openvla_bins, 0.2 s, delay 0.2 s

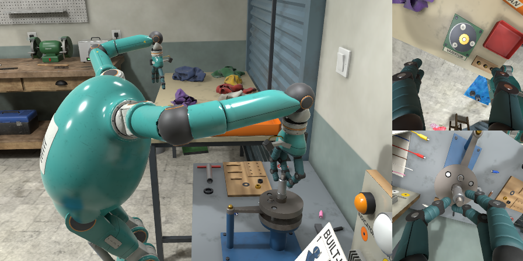R 241 131 942, -3 90 44, -43 -41 81, 13, tips 0 -21 144, 12 22 149, -12 -5 139. L -196 -252 1855, 3 92 38, 39 34 -86, 126, tips 0 75 145, 12 -74 147, -12 -74 147. Base. Camera 726, -2 -92 -38

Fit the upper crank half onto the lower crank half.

128 128 128 128 128 128 78 128 130 128 128 128 128 128 125 129 128 128 128 128 128 128 255 128 128 128 128 128 128 128 128 128 128 128 128
